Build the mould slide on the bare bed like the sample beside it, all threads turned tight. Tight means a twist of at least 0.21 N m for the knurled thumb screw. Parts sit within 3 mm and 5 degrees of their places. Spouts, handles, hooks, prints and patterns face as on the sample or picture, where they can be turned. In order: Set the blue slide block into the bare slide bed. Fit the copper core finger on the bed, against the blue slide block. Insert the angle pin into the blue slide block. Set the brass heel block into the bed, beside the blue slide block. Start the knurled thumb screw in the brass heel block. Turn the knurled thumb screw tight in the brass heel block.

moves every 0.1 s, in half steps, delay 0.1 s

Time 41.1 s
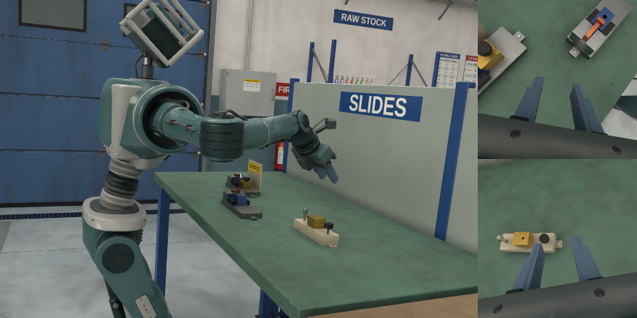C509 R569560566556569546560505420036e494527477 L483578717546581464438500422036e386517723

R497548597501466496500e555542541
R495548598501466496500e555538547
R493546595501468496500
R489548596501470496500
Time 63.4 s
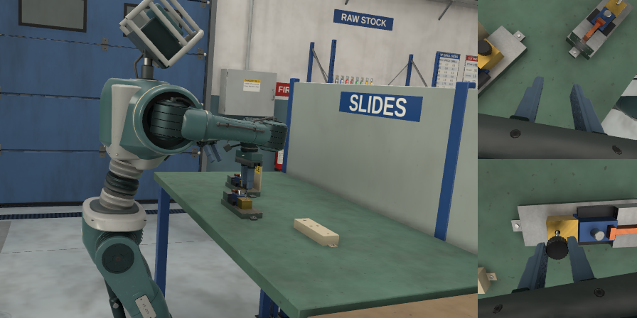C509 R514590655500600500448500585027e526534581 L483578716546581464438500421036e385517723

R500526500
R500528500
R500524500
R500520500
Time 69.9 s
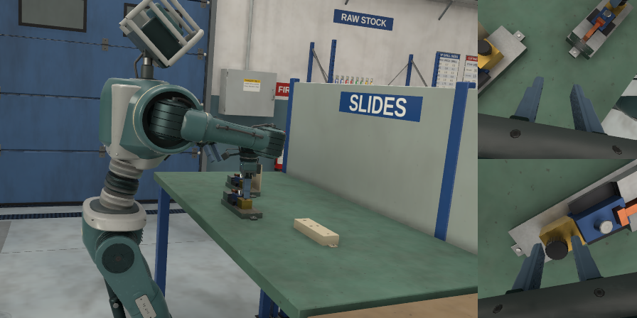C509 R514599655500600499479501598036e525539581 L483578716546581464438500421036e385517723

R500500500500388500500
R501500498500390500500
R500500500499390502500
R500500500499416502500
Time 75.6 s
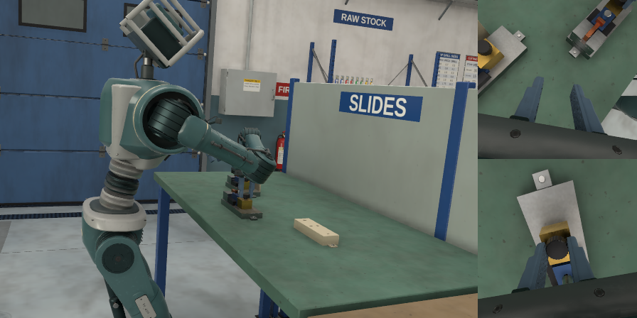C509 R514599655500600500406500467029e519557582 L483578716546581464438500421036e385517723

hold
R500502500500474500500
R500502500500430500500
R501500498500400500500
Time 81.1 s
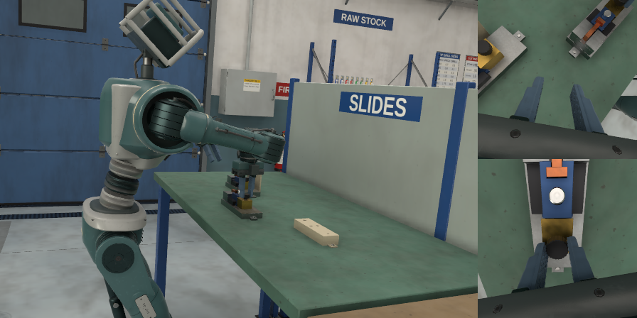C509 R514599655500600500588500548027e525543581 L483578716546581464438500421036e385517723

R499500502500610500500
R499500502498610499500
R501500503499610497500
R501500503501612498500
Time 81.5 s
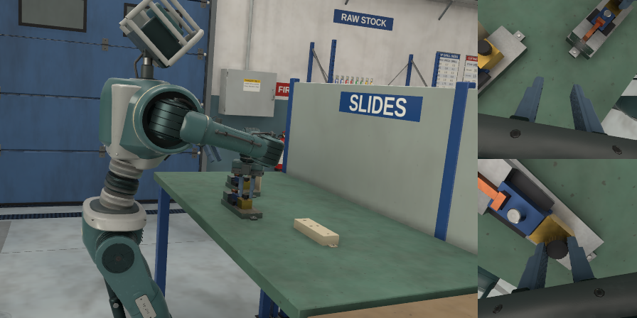C509 R514599655499600499595500468027e524545581 L483578716546581464438500421036e385517723

R501500503501612498500
R501500503501610498500
R501500503501610498500
R501500503501610498500e491522501
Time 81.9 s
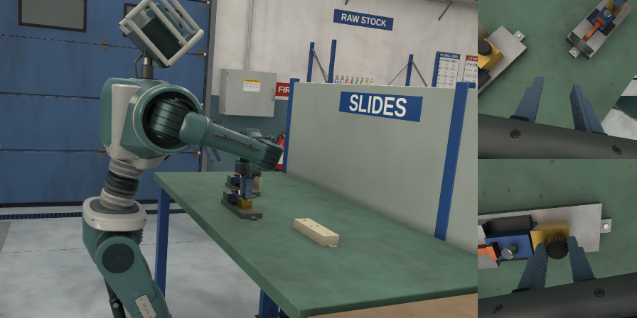C509 R514599655499600500540500408027e523548581 L483578716546581464438500421036e385517723

R501500503501610498500
R502500501501610498500
R502500501501612498500
R502498501500612500500
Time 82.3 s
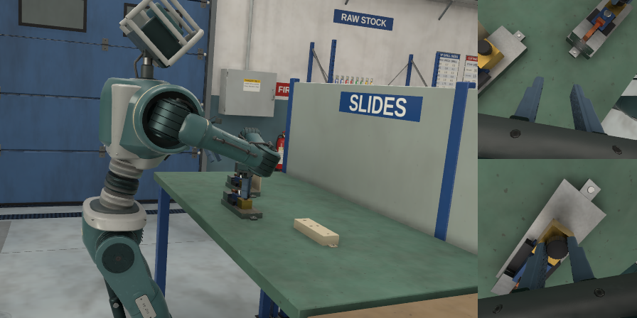C509 R514599655500600500460500409027e522552581 L483578716546581464439500421036e385516723

R501498503500610500500
R501498503500602500500
R502498501500564500500
R500498500500524500500
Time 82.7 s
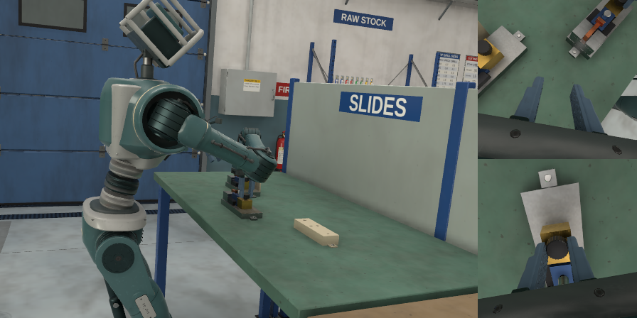C509 R514599655500600500407500462027e519557581 L483578716546581464438500421036e385517723

hold
hold
R500498500500498500510
R500498500500498500509
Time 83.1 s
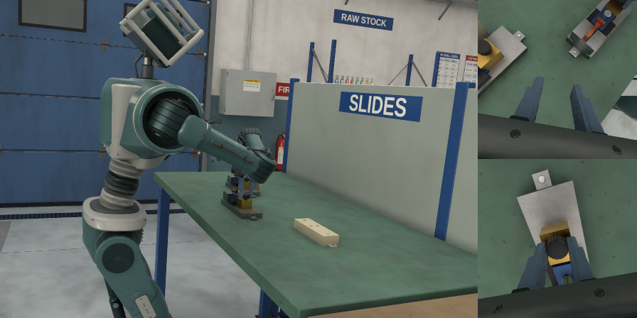C509 R514599655500600500406500467027e519557581 L483578716546581464438500421036e385517723

hold
R500500500
R500502500500492500500
R500502500500454500500
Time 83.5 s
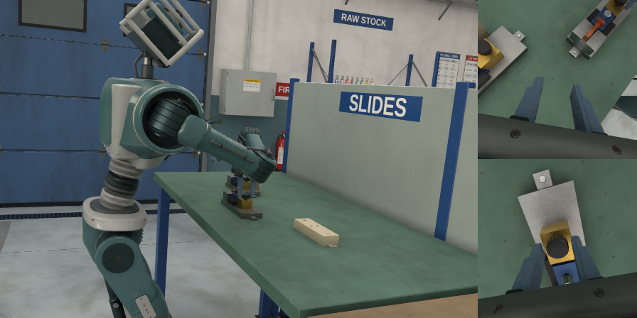C509 R514599655500600500406500465036e519557581 L483578716546581464438500421036e385516723

R500500500500414500500
R500500500500394500500
R500500500500390500500e509484499
R500500500500390500500
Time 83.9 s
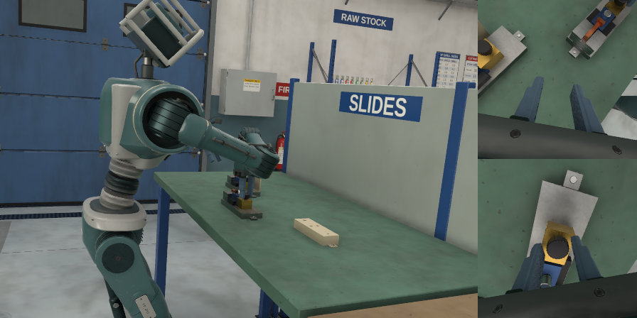C509 R514599655500600500445500416036e521554581 L483578716546581464438500421036e385517723

R500500500500390500500
R500500500500390500500
R500500500500390500500
R500500500499390502500
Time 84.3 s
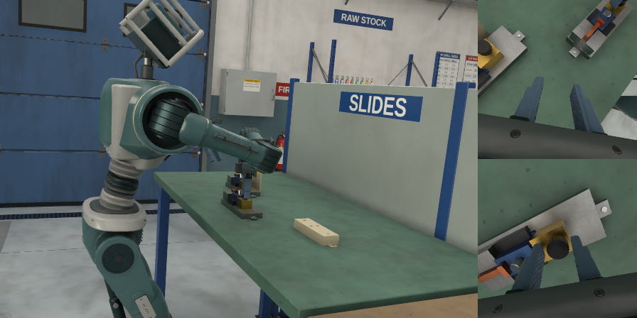C509 R514599655500600500524500403036e523550581 L483578716546581464438500421036e385517723

R500500500499390502500
R500500500500390500500
R500500500500390500500
R500500500499390502500
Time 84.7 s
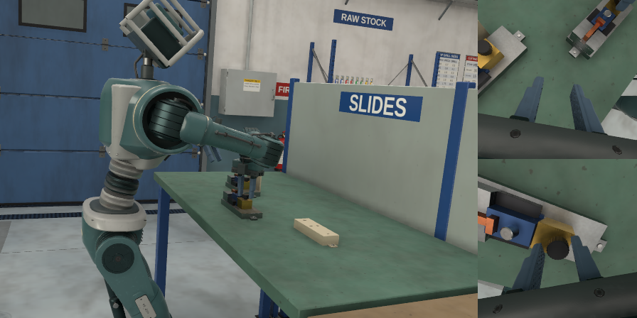C509 R514599655500600500588500452036e524546581 L483578716546581464438500421036e385517723

R502500501499390502500
R500500500500390500500e502492501
R500500500502388501500
R500500500502390501500
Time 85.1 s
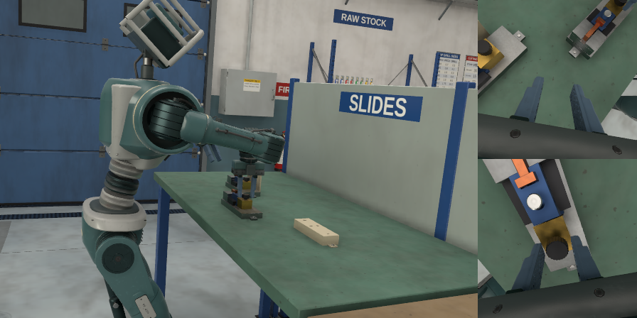C509 R514599655500600500595500533036e525543581 L483578716546581464438500421036e385517723

R501500498500390500500
R500500500497390501500
R500498500499390502500
R500500500499390502500
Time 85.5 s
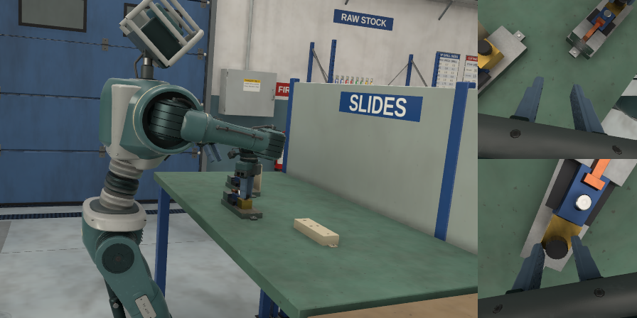C509 R514599655500600499540501592036e525540581 L483578716546581464438500421036e385517723

R500500500500390500500
R499500502500388500500
R500500500500390500500
R501500498499390502500
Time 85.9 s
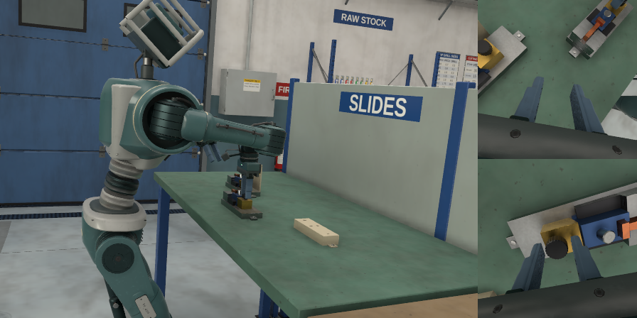C509 R514599655500600500459501591036e526538581 L483578716546581464438500421036e385517723

R501500498499390502500
R500500500500390500500
R500500500500396500500
R500500500500434500500
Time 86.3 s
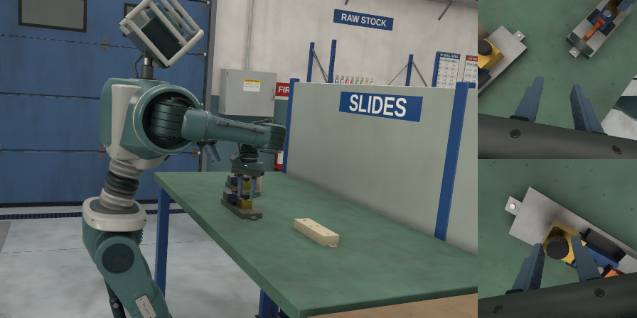C509 R514599655500600500405500532036e526536581 L483578716546581464438500421036e385517723

hold
hold
R500500500500500500464
hold
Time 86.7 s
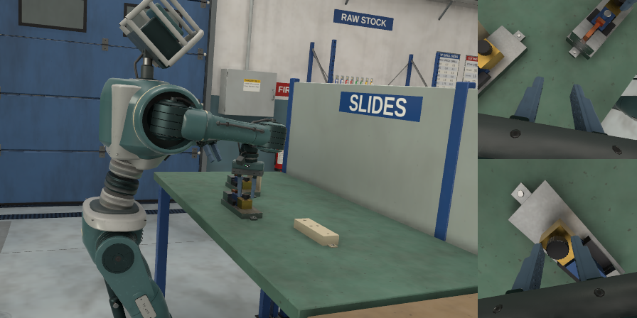C509 R514599655500600500401500514036e526535581 L483578716546581464438500421036e385517723

R500502500
hold
hold
hold
R500502500500546500500e498514499
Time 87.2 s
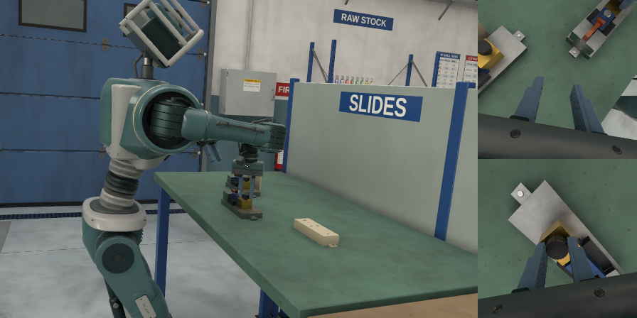C509 R514599655500600500401500513027e526535581 L483578716546581464438500421036e385517723

R500502500500592500500
R500502500500610500500
R500502500500610500500
R500502500500610500500
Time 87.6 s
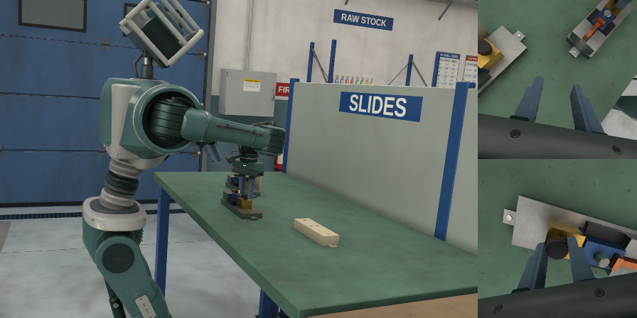C509 R514599655500600500429500570027e526538581 L483578716546581464438500421036e385517723

R500502500500610500500
R500502500501610498500
R500502500501610498500
R500500500500610500500
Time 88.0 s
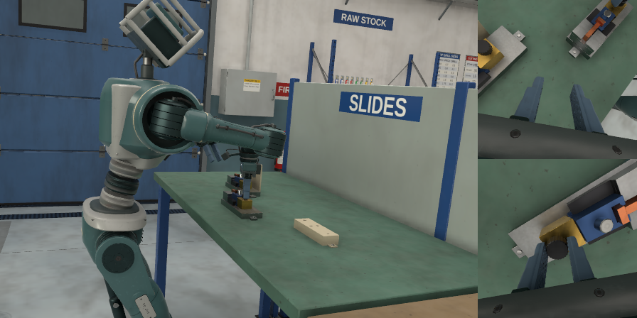C509 R514599655500600500503500600027e526539581 L483578716546581464438500421036e385517723

R500500500500610500500
R500500500500610500500
R500500500500610500500
R500500500500610500500
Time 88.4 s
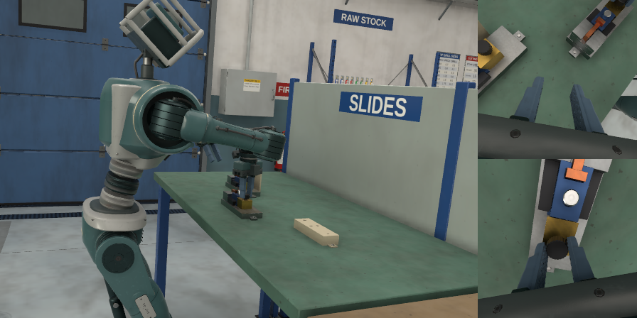C509 R514599655500600500575500566027e525541581 L483578716546581464438500421036e385517723

R500500500500610500500
R500500500501610498500e496518501
R500500500499610497500
R500500500498610499500
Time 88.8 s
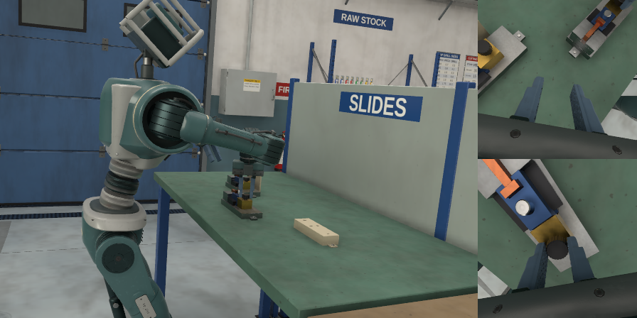C509 R514599655500600500599500489027e525544581 L483578716546581464438500421036e385517723

R500500500501610498500
R500500500501610498500
R500500500500610500500
R500500500500610500500
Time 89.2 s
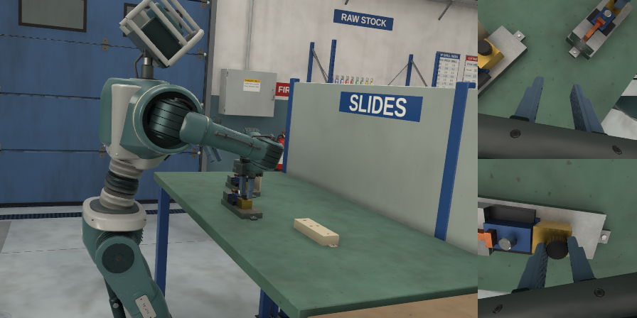C509 R514599655500600500560500420027e524547581 L483578716546581464438500421036e385517723

R499500502500610500500
R499500502500610500500
R499500502498610499500e489524502
R500500500498610499500
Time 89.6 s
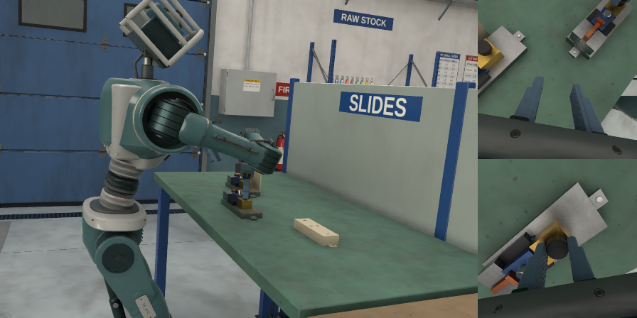C509 R514599655500600500482500402027e522550581 L483578716546581464438500421036e385517723

R499498502500608500500
R499498502500610500500
R499498502500602500500
R499498502500564500500
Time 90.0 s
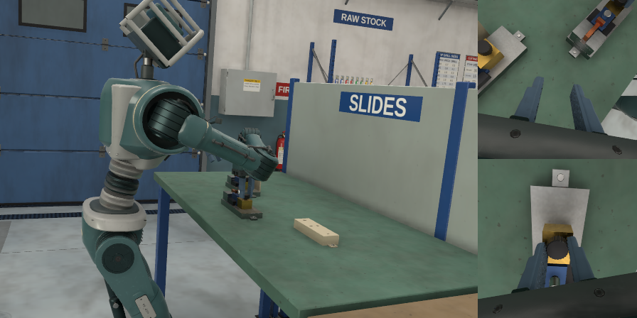C509 R514599655500600500416500446027e520555581 L483578716546581464438500421036e385517723

hold
hold
hold
R499498502500500500510
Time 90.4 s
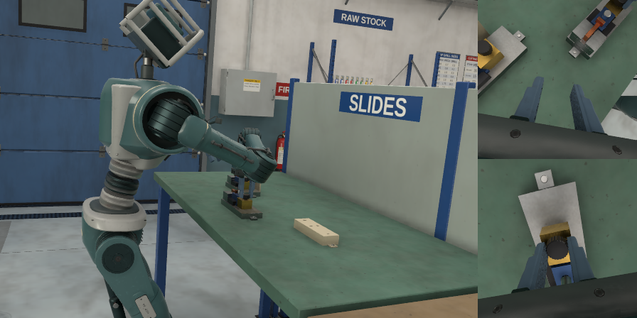C509 R514599655500600500407500463027e519557581 L483578716546581464438500421036e385517723

R499498502500500500509
R500500500
hold
R501502498500476500500
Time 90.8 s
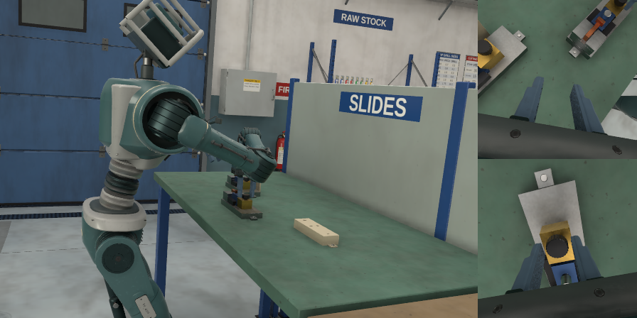C509 R514599655500600500407500463036e519557582 L483578716546581464439500421036e385517723

R500500500500436500500
R500500500500408500500
R500500500500400500500
R500500500500398500500
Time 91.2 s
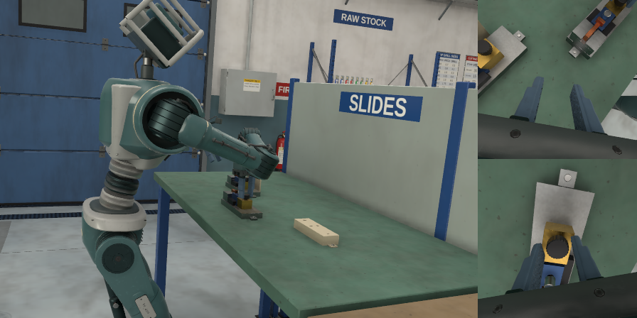C509 R514599655500600500436500423036e521554581 L483578716546581464438500421036e385517723

R500500500500398500500
R500500500500398500500
R502500501500398500500
R500500500499398502500
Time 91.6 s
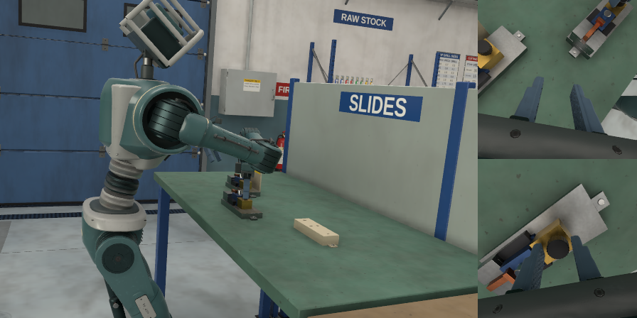C509 R514599655500600500508500400036e523550581 L483578716546581464438500421036e385517723

R501500498499400502500e504488499
R501500498500398500500
R500500500500398500500
R500500500500400500500
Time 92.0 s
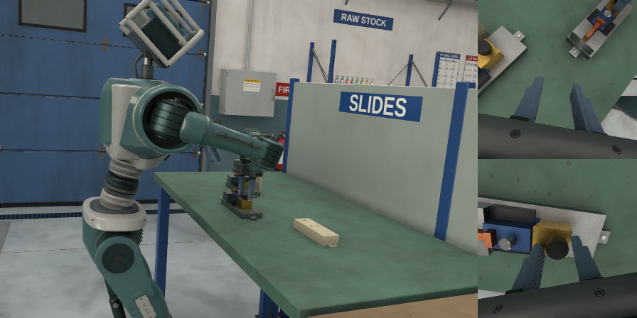C509 R514599655500600500575500434036e524547581 L483578716546581464438500421036e385517723

R500500500499398502500
R500498500499398502500
R500500500500398500500
R500500500502398501500
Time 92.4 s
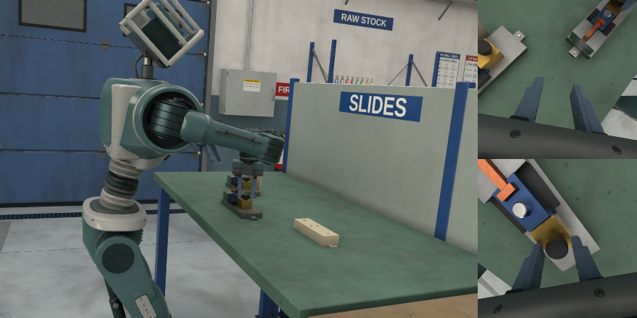C509 R514599655500600499600500504036e525543581 L483578716546581464438500421036e385517723

R500500500499400502500
R500500500499398502500e500498500
R499500502500398500500
R500500500500398500500
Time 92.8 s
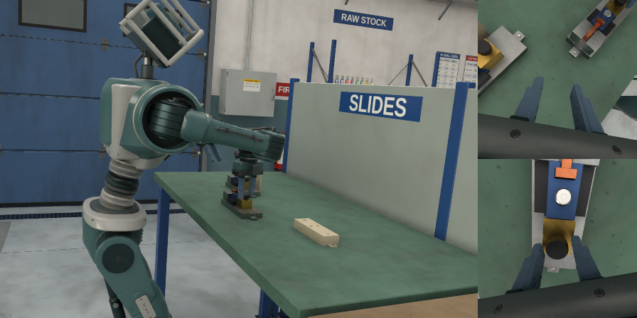C509 R514599655500600500570500572036e525541581 L483578716546581464438500421036e385517723

R500500500500398500500
R500500500500422500500
R500500500499462502500
R500500500499490502500
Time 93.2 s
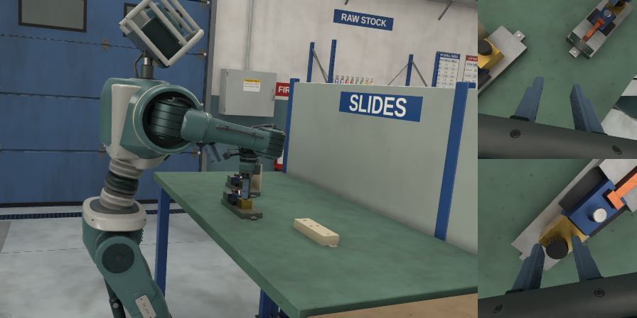C509 R514599655500600500514500599036e525540581 L483578716546581464438500421036e385517723

hold
R500500500500500500464
R500502500
hold
hold
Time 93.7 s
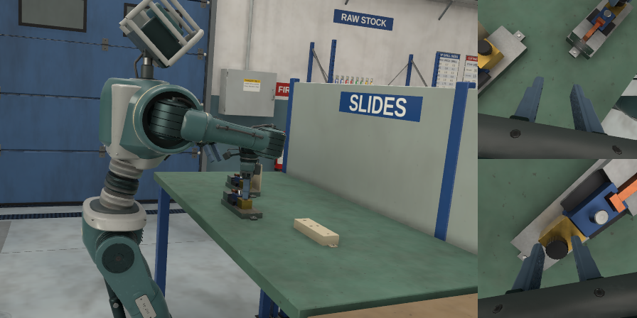C509 R514599655500600500512501599036e525540581 L483578716546581464438500421036e385517723

hold
hold
hold
hold
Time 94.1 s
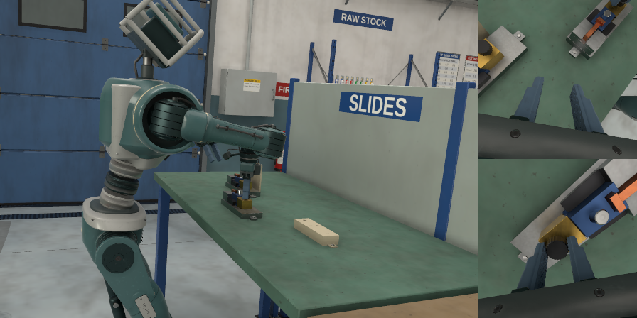C509 R514599655500600499512501599027e525540581 L483578716546581464438500421036e385517723

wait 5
R499502502
hold
hold
R499502502501546498500
R499502502501590498500
R499502502500606500500
R499502502500608500500
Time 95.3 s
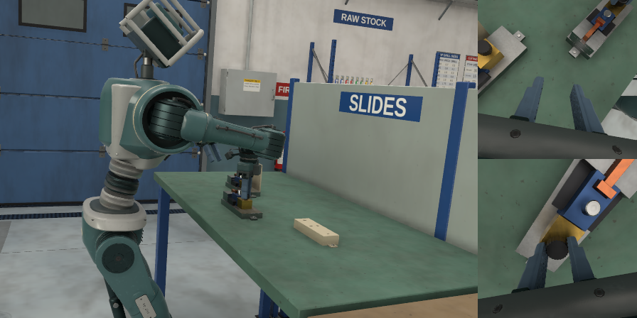C509 R514599655500600499543501590027e525540581 L483578716546581464438500421036e385517723

R499502502501610498500
R499500502501608498500
R499500502501608498500
R501500503501610498500e494522498
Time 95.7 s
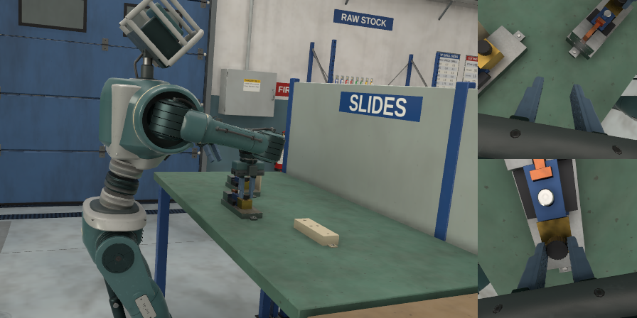C509 R514599655500600499595500532027e525542581 L483578716546581464438500421036e385517723

R501500503501610498500
R501500503501610498500
R501500503501608498500
R501500503501608498500
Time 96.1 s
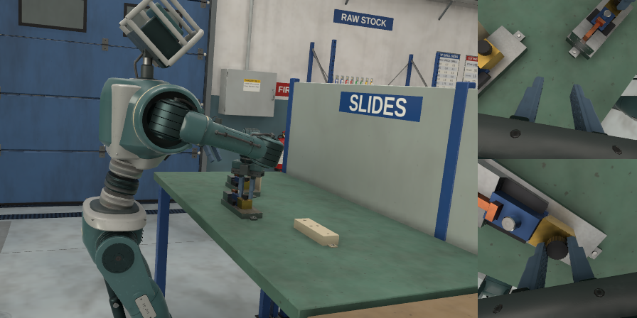C509 R514599655499600499588500453027e524546581 L483578716546581464438500421036e385517723

R501500503501608498500
R501500503499610497500
R501500503499608497500
R501500503499606497500
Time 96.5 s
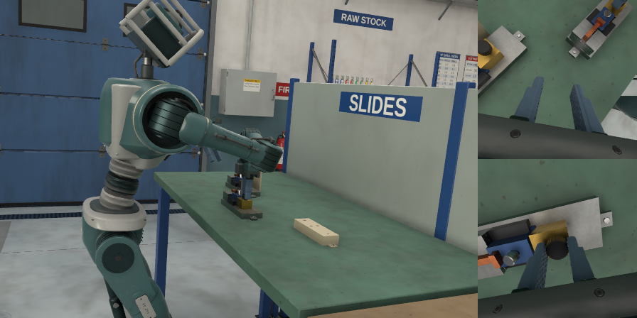C509 R514599655499600500527500404027e523549581 L483578716546581464438500421036e385517723

R499500502501596498500
R497500501500584500500
R499500502500578500500
R501500503500572500500
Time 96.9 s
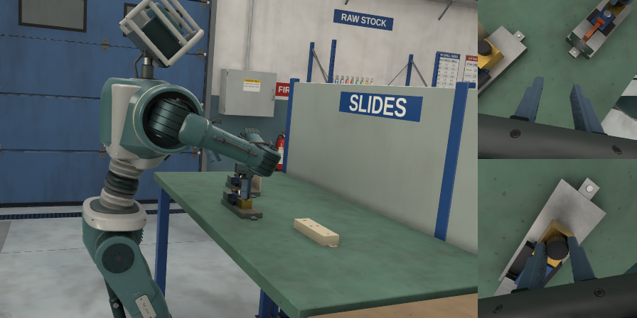C509 R514599655500600500458500409028e522552581 L483578716546581464438500421036e385517723

R499500502500546500500
hold
hold
hold
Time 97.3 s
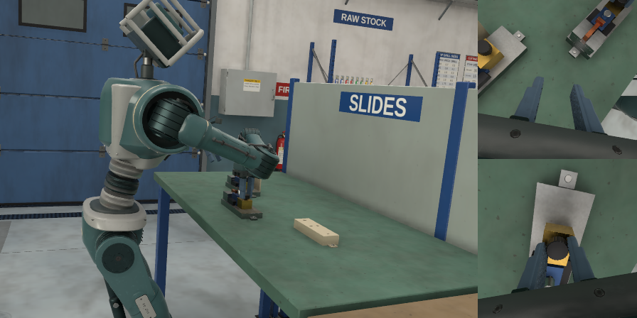C509 R514599655500600499430499428027e521554581 L483578716546581464438500421036e385517723

R499500502500520500500
R499500502500540500500
R501500503501546498500
R502500501501544498500e493514502
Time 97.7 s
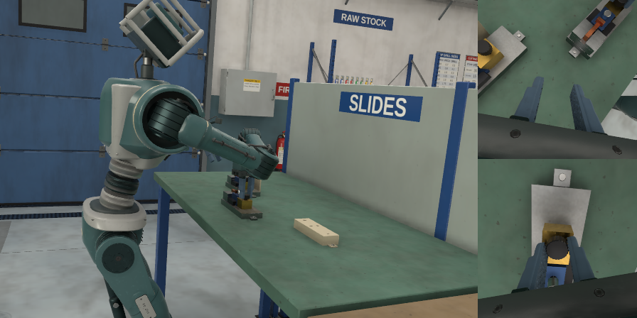C509 R514599655500600499421499439027e520555581 L483578716546581464438500421036e385517723

R502500501500530500500
hold
hold
hold
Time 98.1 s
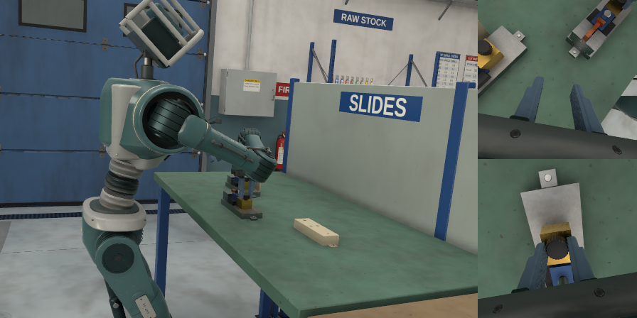C509 R514599655500600499410500457027e519557581 L483578716546581464438500421036e385517723

R502500501500502500519
hold
R500500500500500500500
hold
